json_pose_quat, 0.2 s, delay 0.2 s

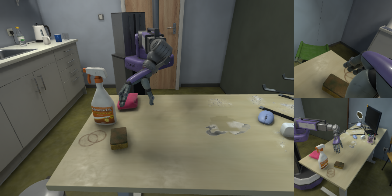R 539 -489 160, 28 -24 -93, -43 -90 10, 93, tips 15 -9 122, 21 103 119, 4 104 123, -13 105 120, -28 101 99. Camera 976 -806 455, -68 57 -46, 66 75 -3
{"arm": {"position": [0.539, -0.489, 0.160], "rotation": [0.090, 0.959, -0.208, 0.168], "gripper": 0.093, "thumb": [0.015, -0.009, 0.122], "index": [0.021, 0.103, 0.119], "middle": [0.004, 0.104, 0.123], "ring": [-0.013, 0.105, 0.120], "little": [-0.028, 0.101, 0.099]}}

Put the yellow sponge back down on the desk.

{"done": true}
